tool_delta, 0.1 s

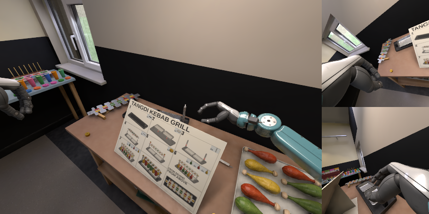R 182 364 429, -89 45 4, -11 -31 94, 29, tips 15 24 124, 21 68 125, 4 70 125. L -411 239 297, 0 100 0, 10 0 -100, 10, tips 15 -35 125, 21 -59 125, 4 -59 125. Base. Head -6 36. Camera 562, 0 59 81, 100 0 0

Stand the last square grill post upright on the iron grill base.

R497489499511495484489t501505499i500496500m501497499 L500500500500500500501t500500500i500500500 B500500500
